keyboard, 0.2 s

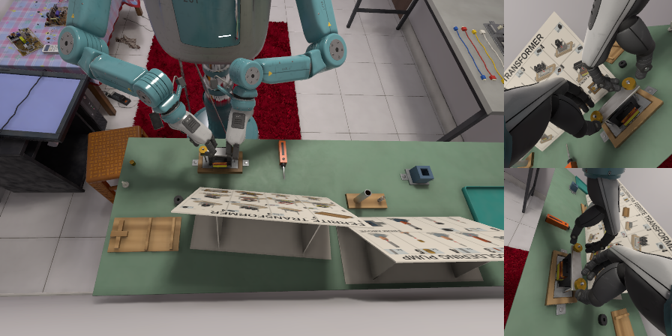R -114 648 370, -1 100 0, 84 1 -54, 30, tips 15 24 124, 24 69 125, 7 69 125. L -17 646 371, -1 100 0, 10 0 99, 29, tips 16 -25 124, 23 -69 125, 6 -69 125. Base. Camera 1558, 5 90 42, 100 -6 0

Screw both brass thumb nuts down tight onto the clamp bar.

R> f1 q20 middle 0 1 0 L> f2 q20
